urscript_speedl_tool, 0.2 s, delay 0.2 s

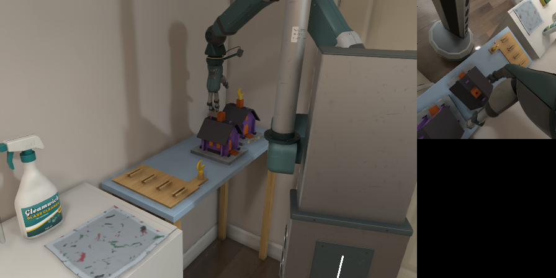R 57 359 1243, 28 80 53, -38 60 -70, 96, tips 15 -12 123, 21 103 125, 4 106 125. Base. Camera 582, 1 40 92, 100 -2 0

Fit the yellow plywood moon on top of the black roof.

speedl(in_tool([0.038, 0.150, -0.027, 0.03, 0.07, 0.79]), a=5)
rq_move(91)
set_thumb([0.001, 0.035, 0.002])
set_index([0.000, -0.044, 0.003])
set_middle([0.000, -0.046, -0.001])
set_base([0.000, 0.000, 0.00])
